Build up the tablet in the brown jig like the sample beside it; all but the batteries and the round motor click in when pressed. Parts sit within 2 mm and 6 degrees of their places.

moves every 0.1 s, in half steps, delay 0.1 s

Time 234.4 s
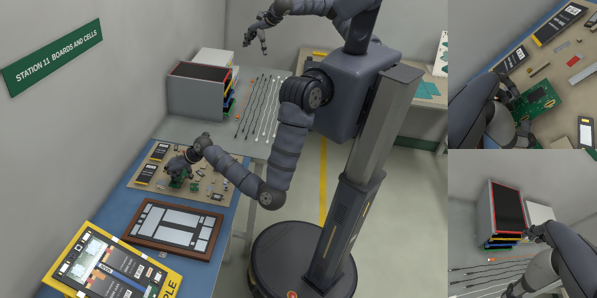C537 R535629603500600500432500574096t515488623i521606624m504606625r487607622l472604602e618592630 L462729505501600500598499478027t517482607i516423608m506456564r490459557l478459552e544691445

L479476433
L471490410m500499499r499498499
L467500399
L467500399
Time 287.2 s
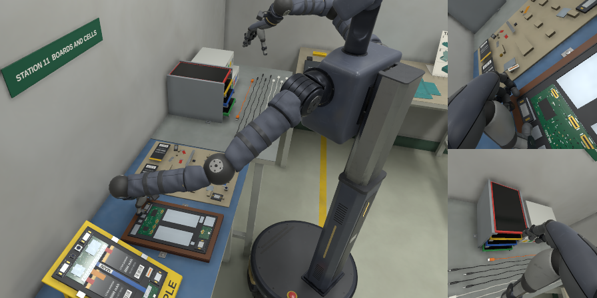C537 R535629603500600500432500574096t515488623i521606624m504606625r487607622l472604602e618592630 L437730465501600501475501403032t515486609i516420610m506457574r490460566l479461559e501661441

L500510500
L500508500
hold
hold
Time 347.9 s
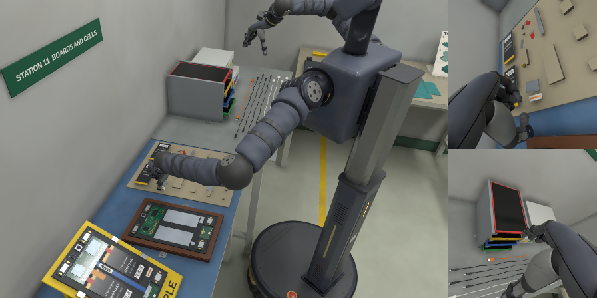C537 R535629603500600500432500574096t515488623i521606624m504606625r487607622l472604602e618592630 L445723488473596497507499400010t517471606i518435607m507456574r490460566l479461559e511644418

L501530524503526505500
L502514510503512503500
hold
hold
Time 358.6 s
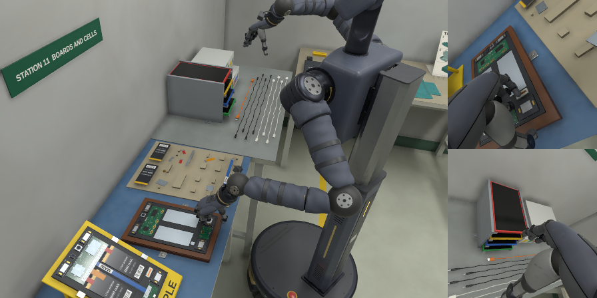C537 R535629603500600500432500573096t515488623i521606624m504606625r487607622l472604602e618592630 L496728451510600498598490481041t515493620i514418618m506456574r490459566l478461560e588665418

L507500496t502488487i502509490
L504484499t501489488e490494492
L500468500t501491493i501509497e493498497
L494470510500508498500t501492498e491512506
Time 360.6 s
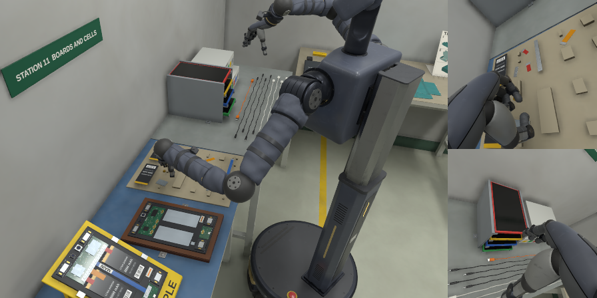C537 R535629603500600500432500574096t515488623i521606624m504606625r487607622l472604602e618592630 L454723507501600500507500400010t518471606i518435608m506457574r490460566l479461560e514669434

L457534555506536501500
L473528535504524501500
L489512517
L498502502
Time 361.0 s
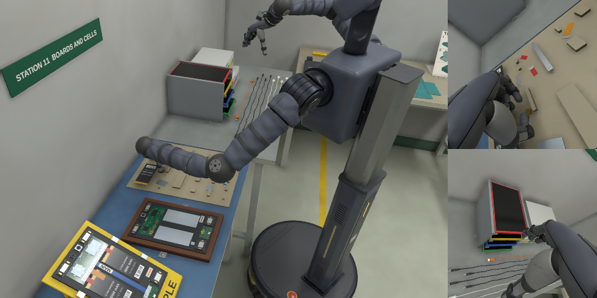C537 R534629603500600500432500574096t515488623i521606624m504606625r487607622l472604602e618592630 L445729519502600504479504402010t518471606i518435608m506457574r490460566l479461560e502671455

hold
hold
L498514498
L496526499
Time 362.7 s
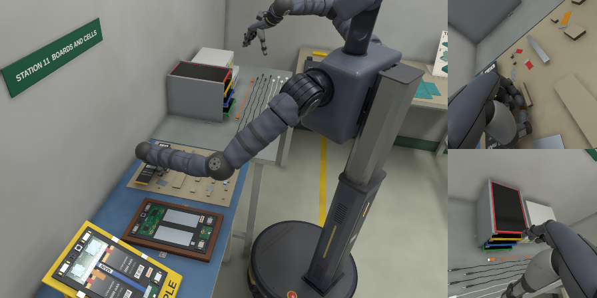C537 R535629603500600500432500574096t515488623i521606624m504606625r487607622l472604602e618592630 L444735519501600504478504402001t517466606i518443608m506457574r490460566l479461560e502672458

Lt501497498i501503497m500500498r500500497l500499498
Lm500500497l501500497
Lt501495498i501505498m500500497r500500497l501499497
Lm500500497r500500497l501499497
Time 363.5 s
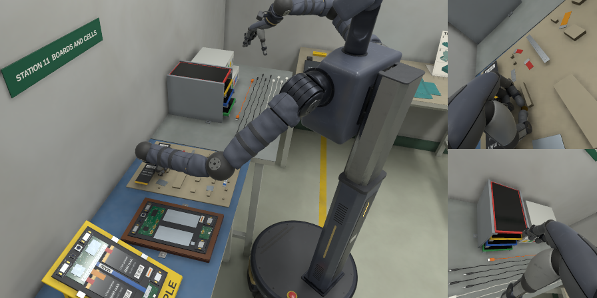C537 R535629603500600500432500574096t515488623i521606624m504606625r487607622l472604602e618592630 L444735519501600504478504402000t517466606i519444608m506457568r490460560l479460555e502672458

L500492500m500500497r500499498l500499498
L500482500
L500474500
L505466487m500499498r499499498l500499499
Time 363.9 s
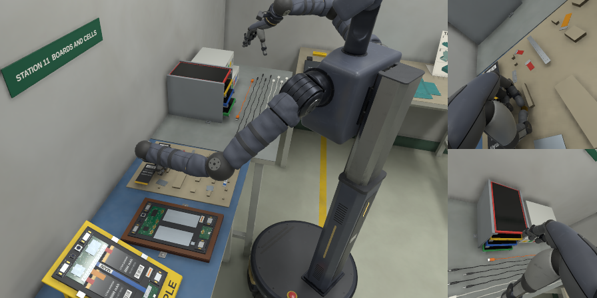C537 R534629603500600500432500574096t515488623i521606624m504606625r487607622l472604602e618592630 L444733519501600504478504402000t517466606i519444608m506457565r491459558l479459552e502672458

L514456464
L527460437
L538480413m500499499r500498499
L543496400
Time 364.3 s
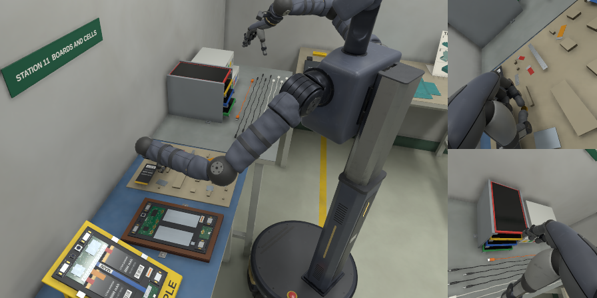C537 R534629603500600500432500573096t515488623i521606624m504606625r487607622l472604602e618592630 L447725512501600504479504402001t517466606i519444608m506456563r490459556l478458551e505669447

L542500396
L542500396
L544500396
L544502396500502498500
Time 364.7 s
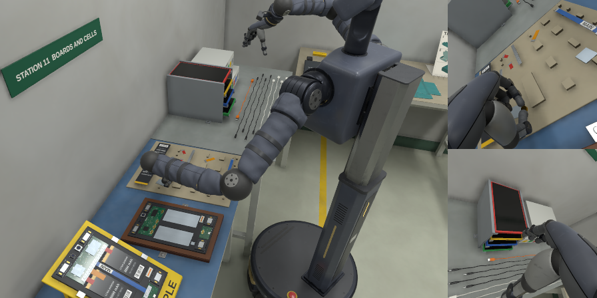C537 R534629603500600500432500573096t515488623i521606624m504606625r487607622l472604602e618592630 L456725490500600504479504402001t517466606i519444608m506455562r490457556l478458551e515665429

L544502396
L544502396
L544502396
L544502398
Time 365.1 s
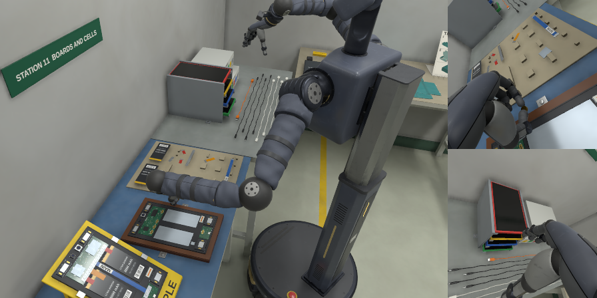C537 R535629603500600500432500574096t515488623i521606624m504606625r487607622l472604602e618592630 L465725467501600504478504403001t517466606i519444608m506455562r490457556l478458551e528662417

L542500398498502500500e550480468
L542500398e545478471
L544502396e542480476
L538510407
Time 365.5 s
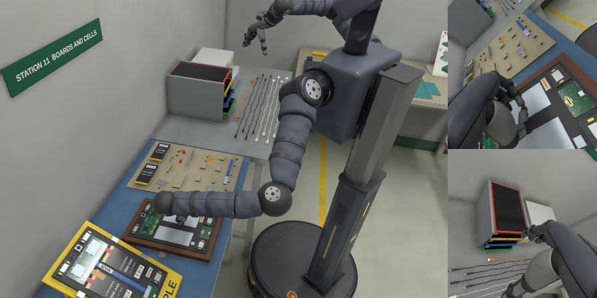C537 R535629603500600500432500574096t515488623i521606624m504606625r487607622l472604602e618592630 L473725447500600504477504403001t517466606i519444608m506455562r490457556l478458551e540658410

L529526430
L519528457500502498500
L508516482
hold
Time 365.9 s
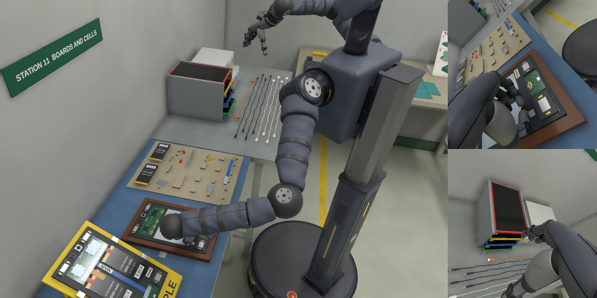C537 R535629603500600500432500573096t515488623i521606624m504606625r487607622l472604602e618592630 L481729428501600504477504403001t517466606i519444608m506455562r490457556l478458551e545657409

hold
hold
L500506502498498500500
L498514500
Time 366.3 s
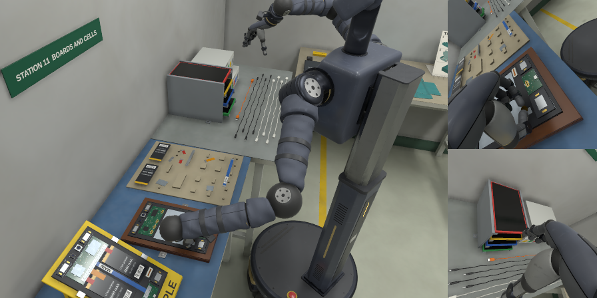C537 R535629603500600500432500574096t515488623i521606624m504606625r487607622l472604602e618592630 L481729428501600504476504403001t517466606i519444608m506455562r490457556l478458551e544657409

L498514500
L500510500
hold
L500502502
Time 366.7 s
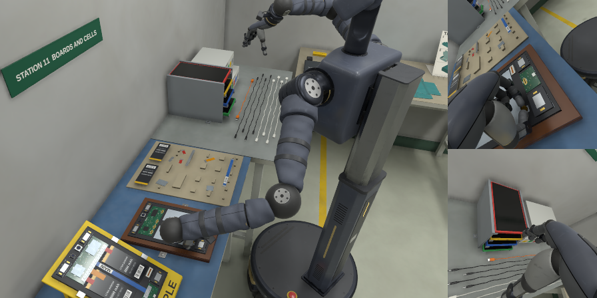C537 R534629603500600500432500574096t515488623i521606624m504606625r487607622l472604602e618592630 L481732428501600503477503403001t517466606i519444608m506455562r490457556l478458551e544658409

hold
L500500500
Lt501496498i501504498
Lt500499499i500501499
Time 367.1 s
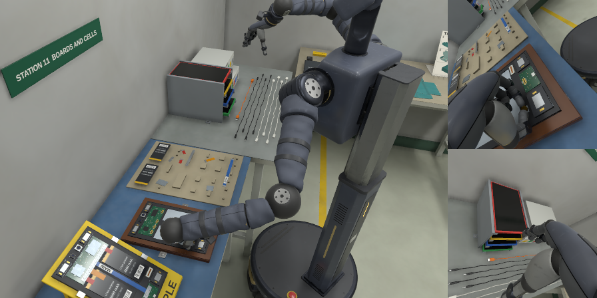C537 R535629603500600500432500574096t515488623i521606624m504606625r487607622l472604602e618592630 L481732428501600503477503403001t518466606i519444608m506455562r490457556l478458551e544659409

Lt500501500i500499500
Lt500502500i500498500
Lt500504500i500496500
Lt500504500i499493500m500501505r500501502l500500502
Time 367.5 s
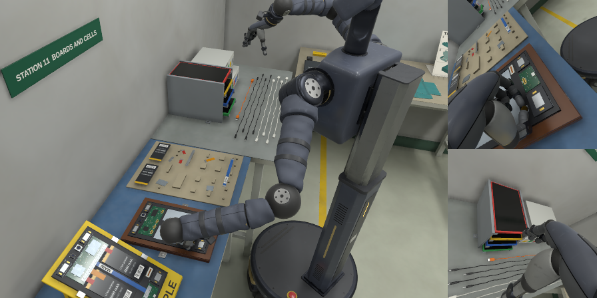C537 R535629603500600500432500574096t515488623i521606624m504606625r487607622l472604602e618592630 L481732428501600503477503403002t518466606i519444608m506455562r490457556l478458551e544659409

Lt500502500m500501506r500502506l501502505
Lm500500506r500502504l500501503
Lm500500506r500503504l501502505
Lm500501505r500502504
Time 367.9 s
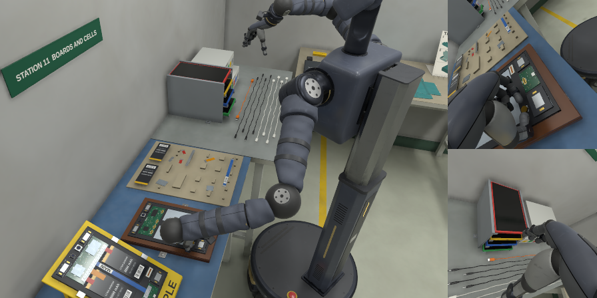C537 R535629603500600500432500574096t515488623i521606624m504606625r487607622l472604602e618592630 L481732428501600503477503403009t518470606i518437608m506456568r490459560l478460555e544659409

Lm500501504
Lm500500502l500500502
Lr500499501
L500496500t499504500i499496499r500499501
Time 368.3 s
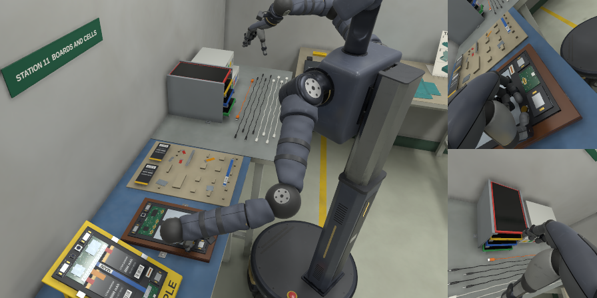C537 R535629603500600500432500574096t515488623i521606624m504606625r487607622l472604602e618592630 L481732428501600503477503403009t518470606i518436608m506457574r490461564l479461559e544659409

L500486500t498512501i498488499r500499501
L499474504500498500500t498516504i498484503r500500501
L491464525500490500500t498513504r500500501
L484460547500482500500i499494503
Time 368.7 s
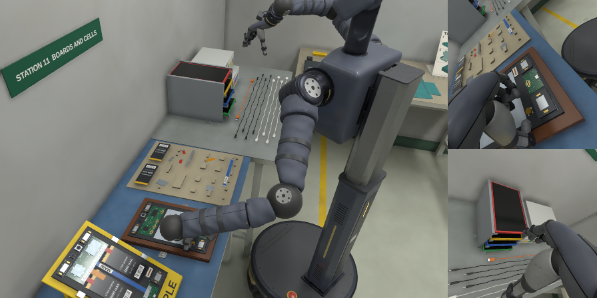C537 R534629603500600500432500574096t515488623i521606624m504606625r487607622l472604602e618592630 L481728429501600503479503402029t516483609i516423610m506456574r490460565l479461559e545658409

L474472574498472500500
L466490594498466500500e502514508
L462500603500462500500e494518512
L462500603500462500500
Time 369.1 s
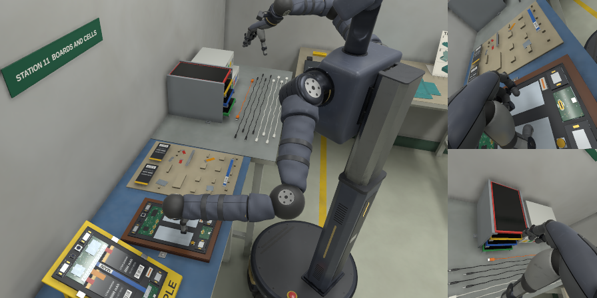C537 R535629603500600500432500574096t515488623i521606624m504606625r487607622l472604602e618592630 L476724443500600502497502400035t515488611i515419612m506456574r490460566l479461559e546659409

L464500603500462500500
L464500603500462500500
L461500601498462500500
L461500601498462500500
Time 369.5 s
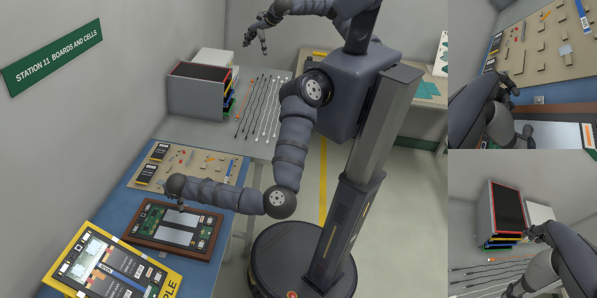C537 R535629603500600500432500574096t515488623i521606624m504606625r487607622l472604602e618592630 L467724468501600501528501404035t515488611i515419612m506456574r490460566l479461559e542663413

L462500603500462502500
L462500603500460500500
L463500601498460500500
L463498601498462500500e461550570
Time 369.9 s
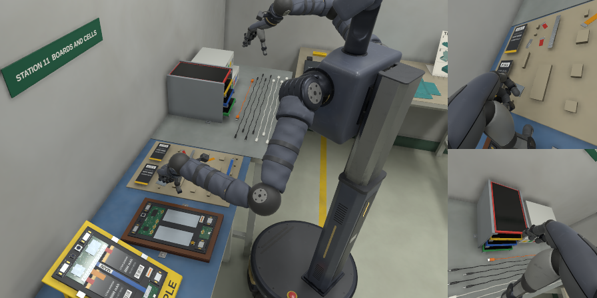C537 R535629603500600500432500574096t515488623i521606624m504606625r487607622l472604602e618592630 L458724490501600500554500416035t515488611i515419612m506456574r490460566l479461559e534668420

L464500603500462500500
L462500603500462500500
L461500601500462500500
L461498601500460500500
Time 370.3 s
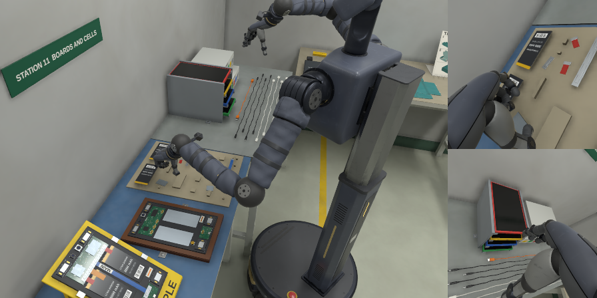C537 R535629603500600500432500574096t515488623i521606624m504606625r487607622l472604602e618592630 L450724512501600500575499434035t515488611i515419612m506456574r490460566l479461559e525679437

L463500601498460500500
L463500601498462500500
L461500601500462500500
L463502599500464500500
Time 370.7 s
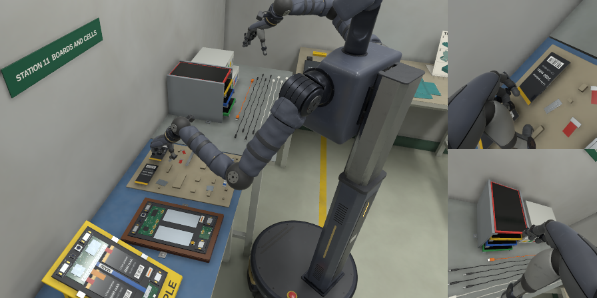C537 R535629603500600500432500574096t515488623i521606624m504606625r487607622l472604602e618592630 L442724534502600499591498459035t515488611i515419612m506456574r490460566l479461559e519687463

L471516580500470500500
L480528556498478500500
L490524529
hold
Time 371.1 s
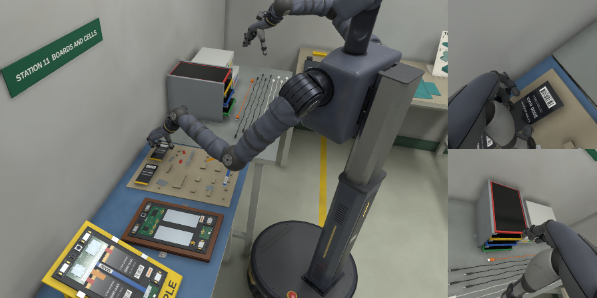C537 R535629603500600500432500574096t515488623i521606624m504606625r487607622l472604602e618592630 L436728550503600499597497478035t515488611i515419612m506456574r490460566l479461559e515686486

hold
hold
hold
hold
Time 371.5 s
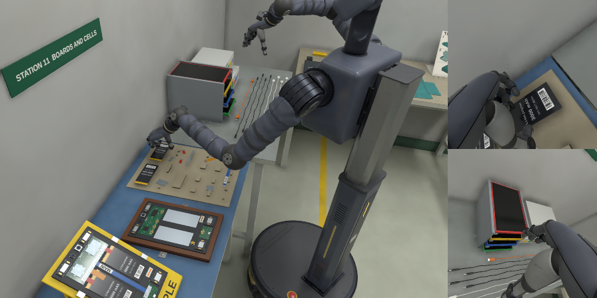C537 R535629603500600500432500573096t515488623i521606624m504606625r487607622l472604602e618592630 L436728550502600499597497478035t515488611i515419612m506456574r490460566l479461559e515686487

L497508497502498500500
L493518495
L495522497
L498520500
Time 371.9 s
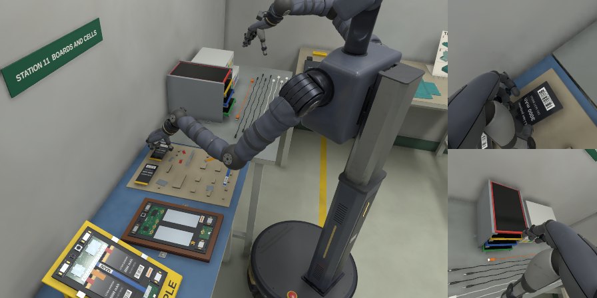C537 R535629603500600500432500574096t515488623i521606624m504606625r487607622l472604602e618592630 L435731550503600500598497479035t515488611i515419612m506456574r490460566l479461559e515686487

L500512500
hold
hold
L500502500t501496496i501504496
Lt501495496i501505496
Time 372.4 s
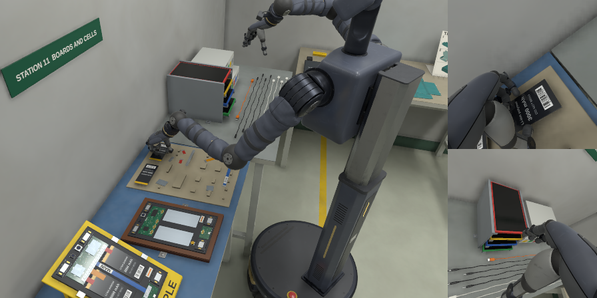C537 R535629603500600500432500574096t515488623i521606624m504606625r487607622l472604602e618592630 L435733550503600500598497479035t515488611i515419612m506456574r490460566l479461559e516686488

Lt500499500i500499500
Lt499499502i500502502r500500499
Lt499498502i500504501m500500497r500500498l500500498
Lt500497501r500500497
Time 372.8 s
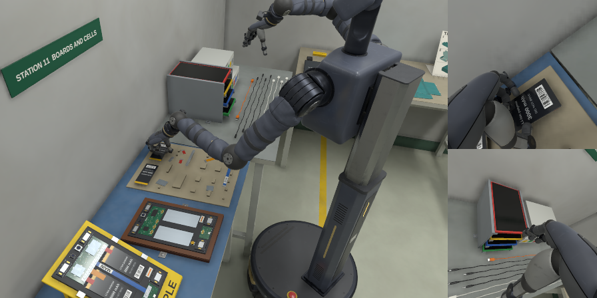C537 R535629603500600500432500574096t515488623i521606624m504606625r487607622l472604602e618592630 L435733550503600500598498479032t515485609i516420610m506456574r490460566l479461559e516686488

Lt500496499m500500497r500500497l501500497
L502498500m500500497
L502490500m500500497r500499498l500499498
L500478498l500499498
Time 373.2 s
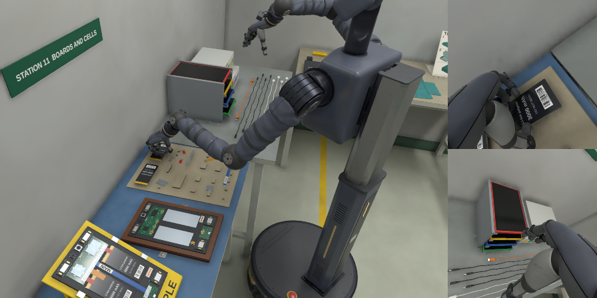C537 R535629603500600500432500574096t515488623i521606624m504606625r487607622l472604602e618592630 L435733550503600500598497479031t515485610i515421610m506456570r490460562l479461556e516686488

L501470494
L507466478500510500500t501495499i501505498m500500498r500499498l500500498
L518470455500522500500t501494499i501506498m500500497r500499497l500499498
L526482426500534500500i501507498
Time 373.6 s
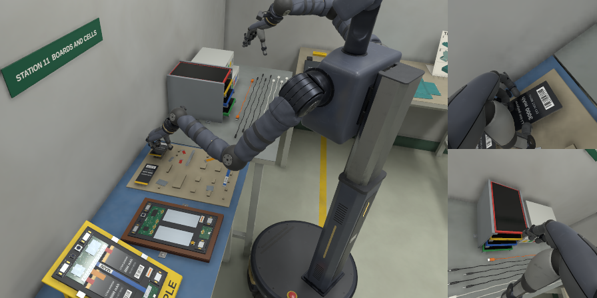C537 R535629603500600500432500574096t515488623i521606624m504606625r487607622l472604602e618592630 L436727548503600500597497476031t515485609i515421610m506456568r490459561l479460554e515686485

L533494409500542500500t500493499m500499498r499499498l500499498
L535500402502546500500m500499498r499499498
L535500402502548500500m500499498
L535500402500548500500
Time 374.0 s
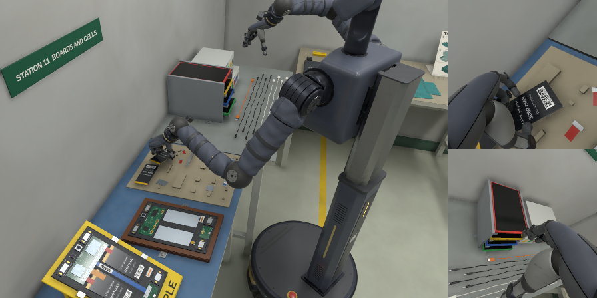C537 R534629603500600500432500573096t515488623i521606624m504606625r487607622l472604602e618592630 L443725530502600499586498449031t516485610i516421610m506455564r490458558l478458552e518686461

L536500404500548500500
L537500401502548498500
L537498401502546498500
L535500402500546500500
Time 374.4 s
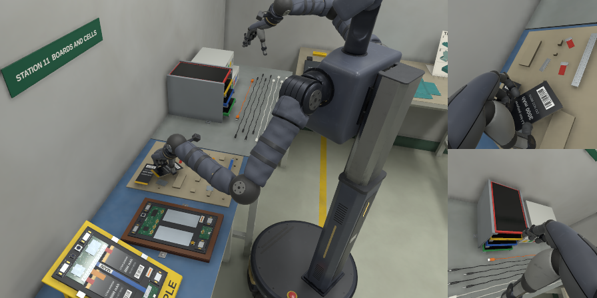C537 R534629603500600500432500573096t515488623i521606624m504606625r487607622l472604602e618592630 L450725509501600499562498422032t516485610i516421610m506455563r490458557l478458552e522676436

L535500402500546500500e527456437
L535500402502546500500
L536500404502548498500
L536500404500548498500
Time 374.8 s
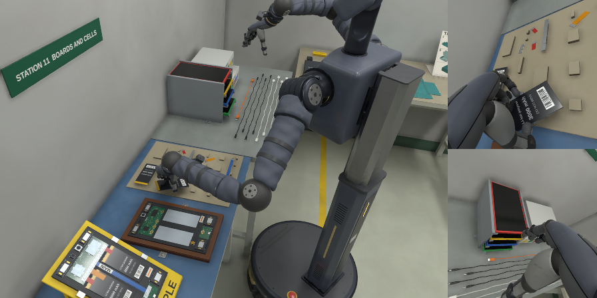C537 R535629603500600500432500573096t515488623i521606624m504606625r487607622l472604602e618592630 L458725488500600499533499405032t516485610i516421610m506455563r490458557l478458552e528666421

L535500402500548500500
L537502401500548500500
L536502406500546498500
L529508422500536498500
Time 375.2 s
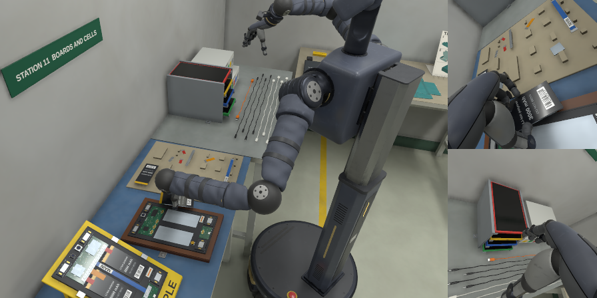C537 R534629603500600500432500574096t515488623i521606624m504606625r487607622l472604602e618592630 L465725467500600500497500400032t516485610i516421610m506455563r490458557l478458552e533661414

L520516444500526498500
L512514471500514498500
hold
hold
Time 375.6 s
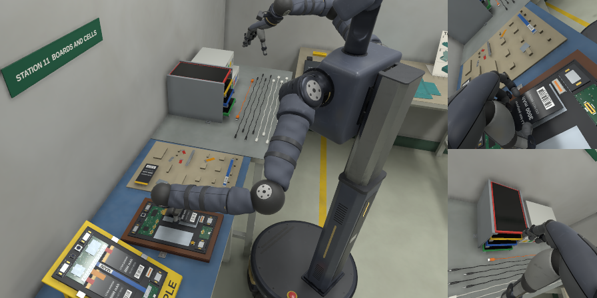C537 R534629603500600500432500574096t515488623i521606624m504606625r487607622l472604602e618592630 L470727454500600500477500403032t516485610i516421610m506455563r490458557l478458552e534659413

hold
L500514500498502500500
L500526498496502501500
L502524498
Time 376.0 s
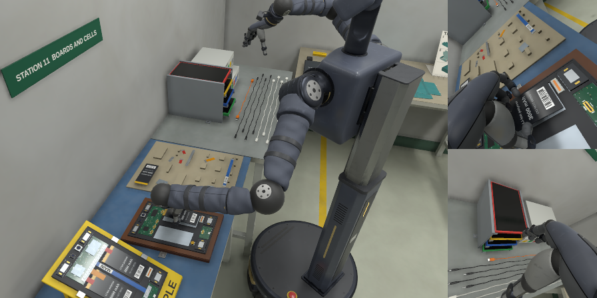C537 R535629603500600500432500574096t515488623i521606624m504606625r487607622l472604602e618592630 L470728454500600499476499403032t516485610i516421610m506455563r490458557l478458552e533659413

L502516500
hold
L500502500
hold
